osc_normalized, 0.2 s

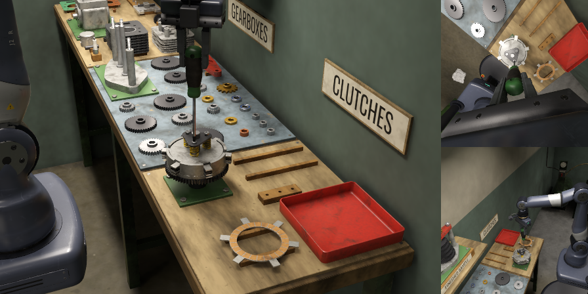R 433 79 303, -1 0 -100, 85 -53 -1, 31. Base. Camera 83 -880 715, 33 79 -51, 92 -39 0

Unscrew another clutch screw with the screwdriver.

[0.001, 0.005, 0.000, 0.003, -0.004, 0.718, 0.61, 0.000, 0.000, 0.000]
